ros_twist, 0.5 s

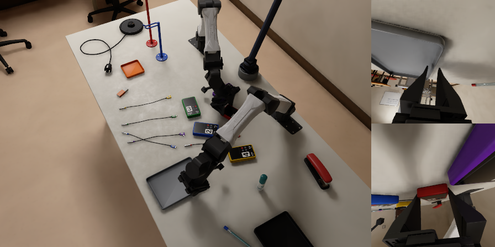R 248 125 19, -19 66 -72, -96 -28 0, 64. L 615 370 24, 56 -5 -83, 9 100 0, 24. Camera 931 793 1178, -33 -49 -80, -82 58 -1

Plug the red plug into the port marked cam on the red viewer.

right_twist: {linear: {x: 0.000, y: 0.000, z: 0.000}, angular: {x: 0.00, y: 0.00, z: 0.00}}
right_gripper: {position: 0.054}
left_twist: {linear: {x: -0.126, y: -0.087, z: 0.079}, angular: {x: 0.02, y: 0.40, z: -0.12}}
left_gripper: {position: 0.024}
